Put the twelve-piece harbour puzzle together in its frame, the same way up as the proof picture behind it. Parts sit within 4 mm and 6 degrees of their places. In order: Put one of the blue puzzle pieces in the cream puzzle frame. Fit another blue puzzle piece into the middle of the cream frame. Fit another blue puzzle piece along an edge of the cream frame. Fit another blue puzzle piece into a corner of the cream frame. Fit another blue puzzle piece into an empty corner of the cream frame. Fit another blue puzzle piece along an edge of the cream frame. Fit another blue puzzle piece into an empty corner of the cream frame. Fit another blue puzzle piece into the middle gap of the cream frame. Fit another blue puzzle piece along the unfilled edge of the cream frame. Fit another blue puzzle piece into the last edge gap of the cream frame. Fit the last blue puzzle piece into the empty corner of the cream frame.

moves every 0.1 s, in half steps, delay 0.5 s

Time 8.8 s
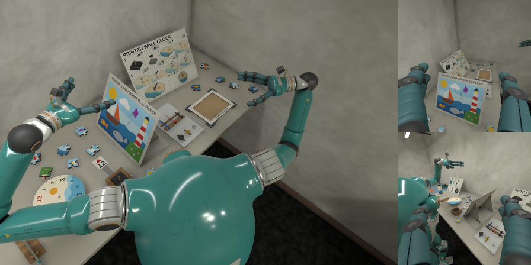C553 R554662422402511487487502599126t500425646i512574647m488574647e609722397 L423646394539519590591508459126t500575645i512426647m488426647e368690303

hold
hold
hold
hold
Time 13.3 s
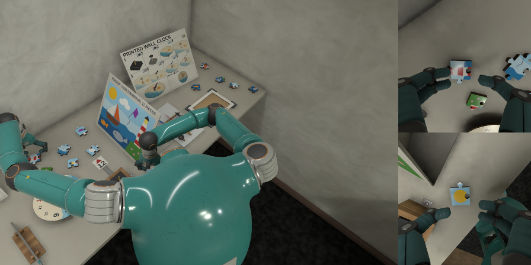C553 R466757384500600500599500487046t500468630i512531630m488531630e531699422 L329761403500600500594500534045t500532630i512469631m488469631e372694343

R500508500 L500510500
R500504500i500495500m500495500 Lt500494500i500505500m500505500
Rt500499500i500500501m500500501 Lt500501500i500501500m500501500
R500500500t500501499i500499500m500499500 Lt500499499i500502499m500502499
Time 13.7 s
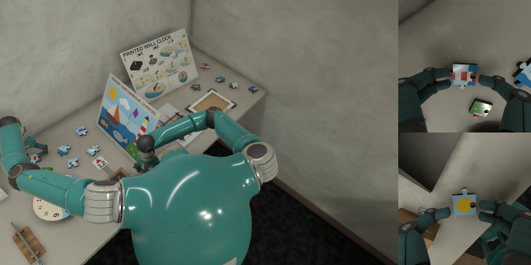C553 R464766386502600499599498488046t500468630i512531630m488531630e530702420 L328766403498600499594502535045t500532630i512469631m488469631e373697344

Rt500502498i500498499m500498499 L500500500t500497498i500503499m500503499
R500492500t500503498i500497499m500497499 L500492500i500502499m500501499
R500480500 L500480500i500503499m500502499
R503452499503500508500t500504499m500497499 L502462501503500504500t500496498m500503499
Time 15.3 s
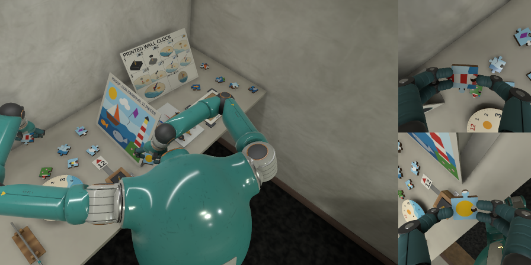C553 R465731386464592514593536501037t500473630i512527630m488527631e540687428 L337722406468590528594527522038t500528629i512473631m488473630e365674316

R500502500 L562396524489530504500
L565416525485532504500
L562450524488528505500
L549478517494522508500
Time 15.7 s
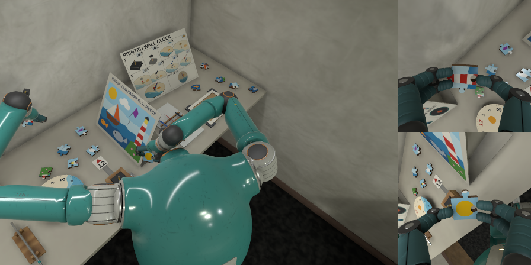C553 R465729386457589517590543504037t500473630i512527630m488527631e542687429 L348696410459581541590542509038t500528629i512473631m488473630e366663313

L537492511497516510500
L523498507499510506500
L510500503501506503500
L502502501
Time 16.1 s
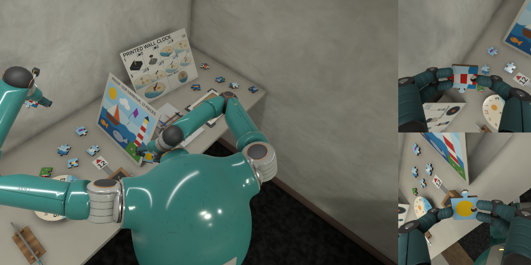C553 R465729386457589517590543504037t500473630i512527630m488527631e542688429 L362678415465583543588544485038t500528629i512473631m488473630e367664325

L500502500500500500500
L500500500
hold
R507500508500502500500
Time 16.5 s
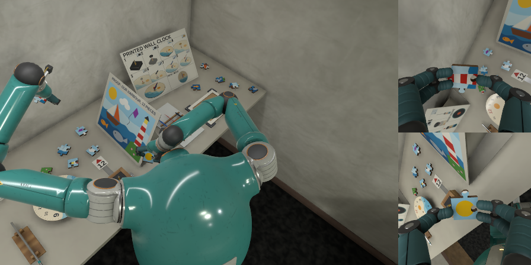C553 R465729386457589517590543504037t500473630i512527630m488527631e542688429 L367677417465582545584549477038t500528629i512473631m488473630e367664328

R523500527501506498500
R540500546502512496500
R557502566500516496500t500506497m500495498
R570502581501520494500
R579506590502522492500
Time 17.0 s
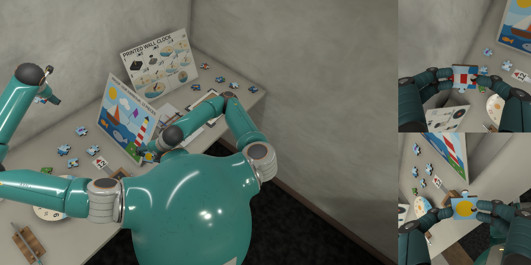C553 R465729387457589517590543504037t500473630i512527630m488527631e543688429 L367677417465582545584549477038t500528629i512473631m488473630e367664328

R581510593502524492500
R580512595503524495500
R582516596504524495500e604484480
R582518596506524496500e597484474
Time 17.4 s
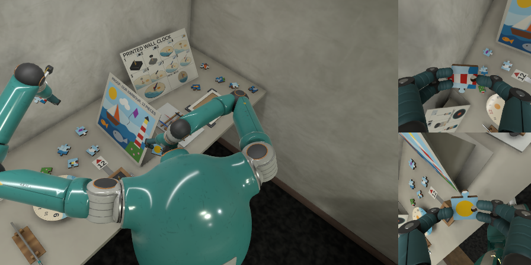C553 R477730400462590522591540493037t500473630i512527631m488527631e559686431 L367677417465582546584549477038t500528629i512473631m488473630e367664328

R582520596508526497500e589488468
R582524596508526497500e581492466
R582524596507524499500e572492466
R583526594505524498500e562492468 Le501496498
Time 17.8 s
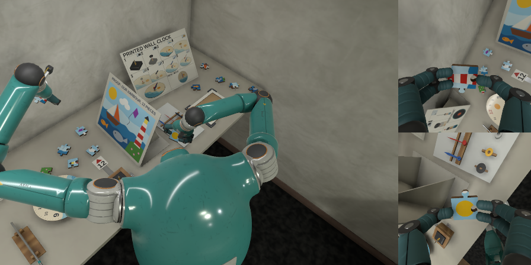C553 R492732418470591528591536480037t500473630i512527631m488527631e577685430 L367677417465582546584549477038t500528629i512473631m488473630e367664328

R579524590507522499500
R569520583507520499500
R558522564505516498500
R540518546505512498500
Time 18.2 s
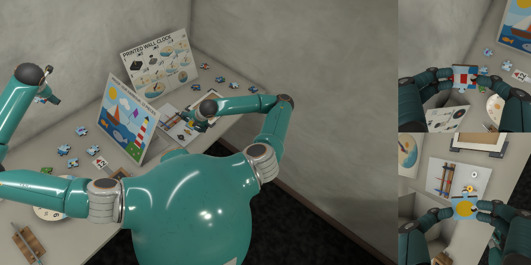C553 R513738442479590539586536463037t500473630i512527631m488527631e600682421 L367677417465582545584549477038t500528629i512473631m488473630e367664328

R523512527503508499500
R510506512
Li500505498
hold
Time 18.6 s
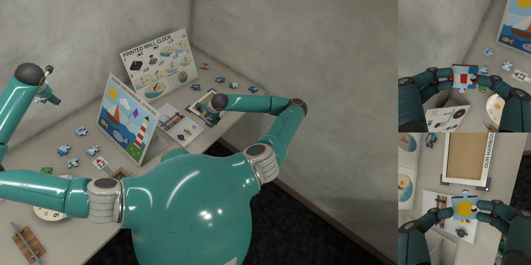C553 R527742458485588544580537453037t500473630i512527631m488527631e608681417 L367677417465582546584549477038t500528629i512473631m488473630e367664328

hold
B501499500
B503496499
B505492498
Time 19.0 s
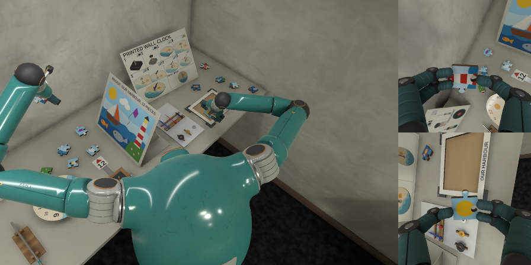C553 R532744463487588546578538450037t500473630i512527631m488527631e610681415 L367677417465582545584549477038t500528629i512473631m488473630e367664328

B509487497
R502502501 B512482497
B515477496
B517474495
B520471494
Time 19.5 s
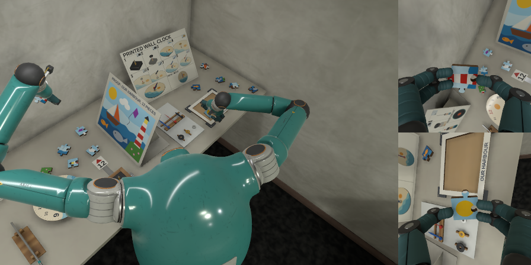C553 R532744464488588546578537450037t500473630i512527631m488527631e611681416 L368677418465582546584549477037t500528629i512473630m488473630e368664329

B521468493
B523466493
B524464493
B525463493
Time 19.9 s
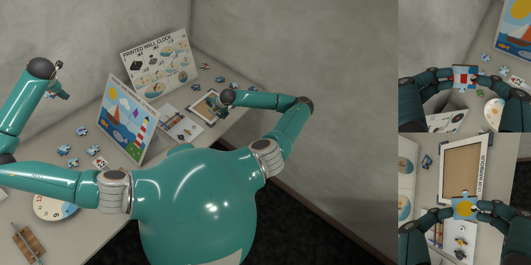C553 R540744471488588547577537449037t500473630i512527631m488527631e620681424 L376677427466582546584549476037t500528629i512473630m488473630e375664340

B525463492
B524463492
B524463493
B523465493
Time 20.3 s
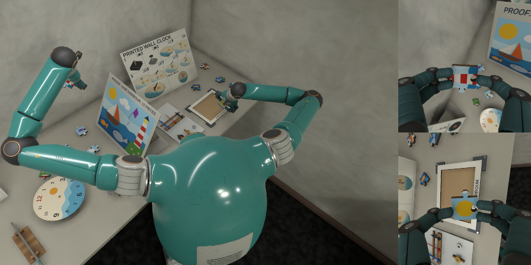C553 R553744482489588547576538448037t500473630i512527631m488527631e630681432 L387677441467582547584549474037t500528629i512473630m488473630e384664352

B522467493
B520470494
B518473495
B516477495
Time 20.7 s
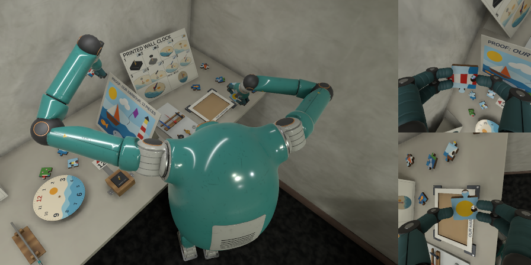C553 R571744498490588547575537446037t500473630i512527631m488527631e648681447 L404677461468582547583549472037t500528629i512473630m488473630e401664374

B513481496
B510485497
B507489498
B504494499
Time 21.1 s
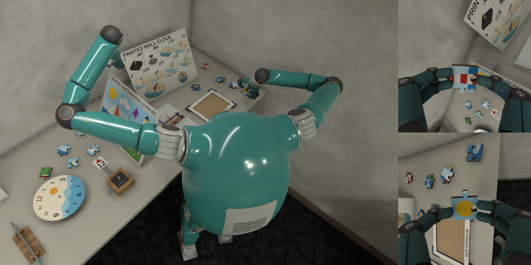C553 R585744509491588547574538444037t500473630i512527631m488527631e661681456 L418677476469582548582549471037t500528629i512473630m488473630e412664388

hold
hold
L515500501498500499500
L536500507494502498500
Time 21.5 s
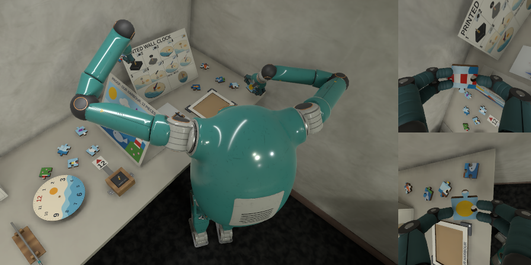C553 R593745515491588547573538443037t500473630i512527631m488527631e667681460 L425677483469582548582549470037t500528629i512473630m488473630e417664394

L559498514493504497500
L573498517491504496500e518486554
L582502516488504498500e523468552
L586506516486504497500e526462551
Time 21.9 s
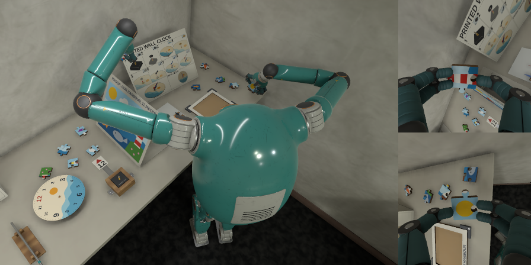C553 R594744516492588547573538443037t500473630i512527631m488527631e668681461 L427677485469582548582549470037t500528629i512473630m488473630e418664396

L590514517487506495500e528466549
L589528519488506493500e529476552
L587530519490506494500e531484553
L587542519487506495500e534492556
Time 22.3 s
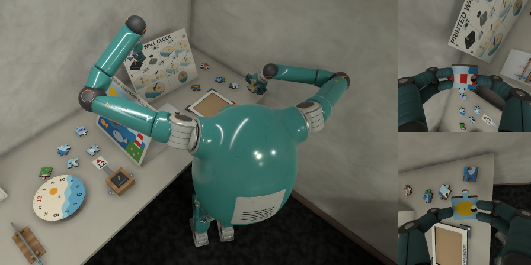C553 R594745516492588547573537443037t500473630i512527631m488527631e668681461 L440677488472586544582545465037t500528629i512473630m488473630e422661408

L589548519487506495500e539496556
L590556517488506493500e540508556
L589566519488506493500
L587574519488506493500
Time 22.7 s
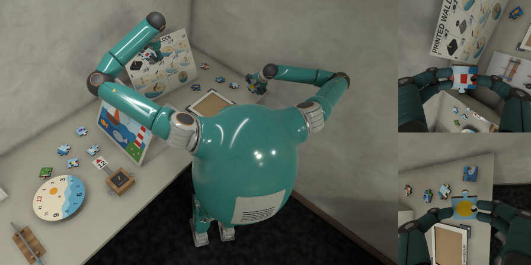C553 R594744516492588547573537443037t500473630i512527631m488527631e668682462 L460681491477590536582538458037t500528629i512473630m488473630e429656420

L589576519490506494500
L589580519490506494500
L589586519490506494500
L588590517490506494500
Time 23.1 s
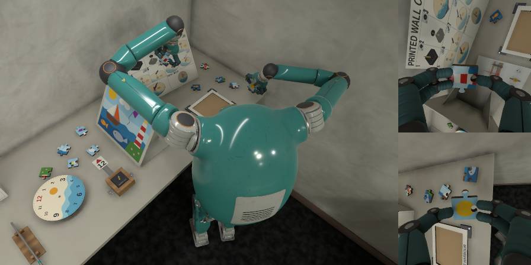C553 R594744516492588547573538443037t500473630i512527631m488527631e668681461 L479692495482594528581531451037t500528629i512473630m488473630e438658433

L590592517490506494500
L589592519488506493500e571546538
L589592519488506493500e575546533
L589590519490506492500e579548528
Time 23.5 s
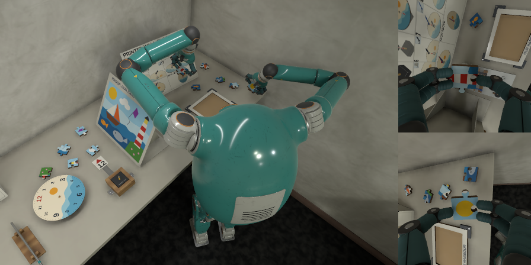C553 R594744516492588547573537443037t500473630i512527631m488527631e668681461 L499710500487597520580522445037t500528629i512473630m488473630e450667445

L589590519490506492500e583558523
L587584519492506493500e588556517
L580582516491504495500
L569572516493504495500
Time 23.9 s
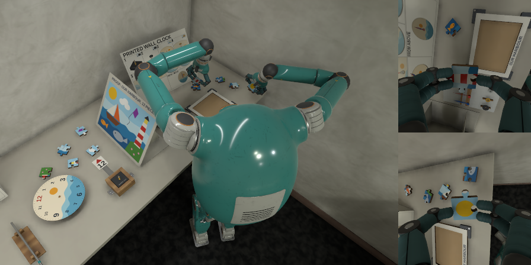C553 R594744516492588547573538443037t500473630i512527631m488527631e668681461 L519730504492599512579513440037t500528629i512473630m488473630e465678454

L551560511495504496500
L531546508497502497500
L514526503
hold
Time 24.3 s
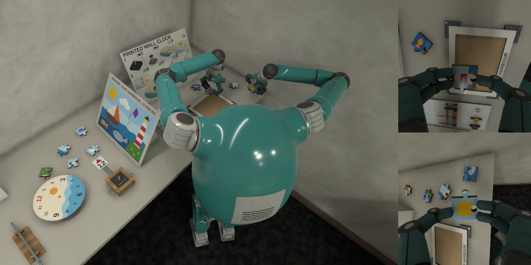C553 R594745516492588547573537443037t500473630i512527631m488527631e668681461 L536748507497600504577505436037t500528629i512473630m488473630e480687457

hold
hold
hold
hold
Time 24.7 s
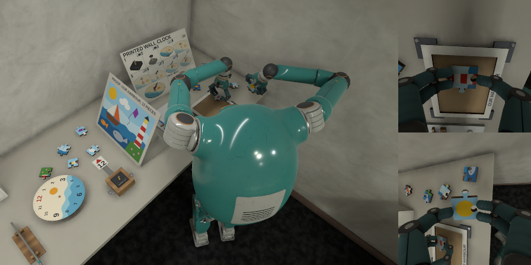C553 R594744516492588547573538443037t500473630i512527631m488527631e668681461 L548762509500600499575500434037t500528629i512473630m488473630e496694457

L501500503
hold
hold
hold
L502502505502500501500
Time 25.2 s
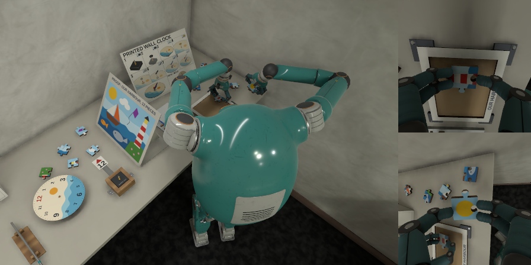C553 R594744516492588547573538443037t500473630i512527631m488527631e668681461 L548762509500600500575500434037t500528629i512473630m488473630e495694457

L503506510504500501500
L502510507
L499510502
L498512499
L500514500
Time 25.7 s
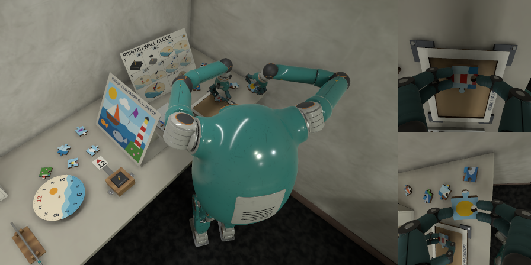C553 R594744516492588547573538443037t500473630i512527631m488527631e668681461 L548762510500600500575500434037t500528629i512473630m488473630e496694457

L500512500
L500508500
hold
hold
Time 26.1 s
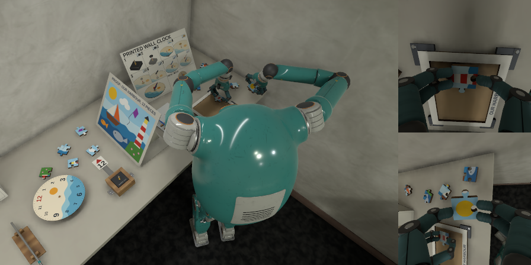C553 R594744516492588547573538443037t500473630i512527631m488527631e668681461 L548764511499600501575501434037t500528629i512473630m488473630e497695457

hold
L502502501
L502504501t500496499i500504499
Lt500499500i500501500m500501500
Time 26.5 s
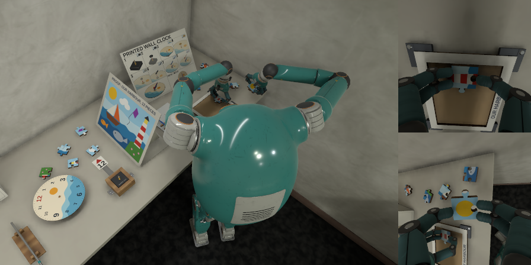C553 R594744516492588547573538443037t500473630i512527631m488527631e668681461 L548766511499600502575502434037t500528629i512473630m488473630e498696457

L500498500t500501500i500499500m500499500
L500496500t500502500i500497500m500497500
L500494500t500504500i500496500m500496500
L500486500
L500480500
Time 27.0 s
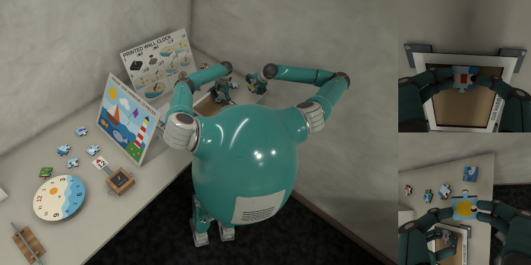C553 R594744516492588547573538443037t500473630i512527631m488527631e668681461 L548767511499600502575502434038t500528630i512473631m488473630e498696457

L500486500
hold
hold
L496466500
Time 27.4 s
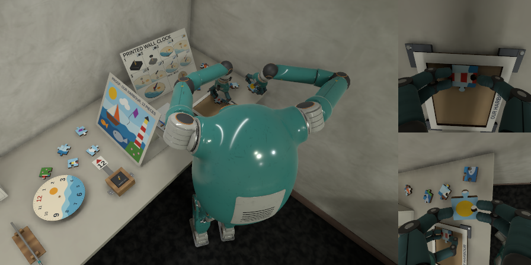C553 R594744516492588547573538443037t500473630i512527631m488527631e668681461 L548766511499600501575502434043t500530630i512471631m488471630e498696457

L490428498503500499500
L477396498505500498500e444448511
L461384491508502497500e429440507
L444378489512502496500
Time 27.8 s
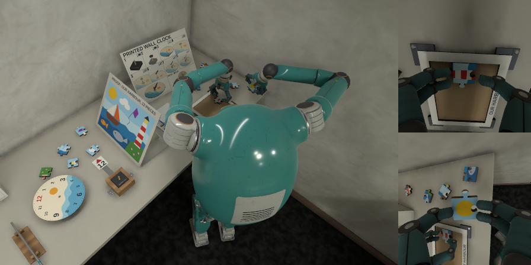C553 R594744516492588547573538443037t500473630i512527631m488527631e668681461 L548763511499600501575501434045t500532630i512469631m488470630e497695457

L432380487517504496500
L421394482517504496500
L412398479518502498500
L404404476522502500500
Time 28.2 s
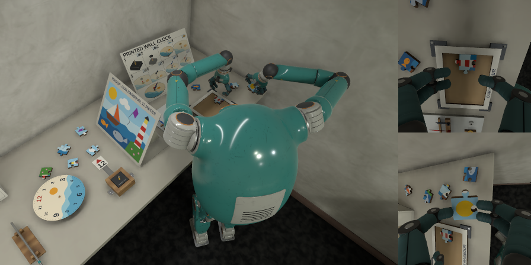C553 R594745516492588547573537443037t500473630i512527631m488527631e668682462 L543743510501600506575503434045t500532630i512469631m488470630e486685459

L399412472523502500500e399456446
L396422469522502504500e403458435
L393426465521502506500
L390432462521500508500
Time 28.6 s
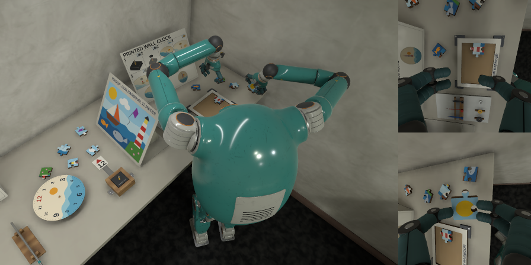C553 R594744516492588547573538443037t500473630i512527631m488527631e668681461 L529721508504598517574509433045t500532630i512469631m488470630e470677456

L387442459520498510500
L384446455518496514500
L383452453516494515500
L383462448513492516500
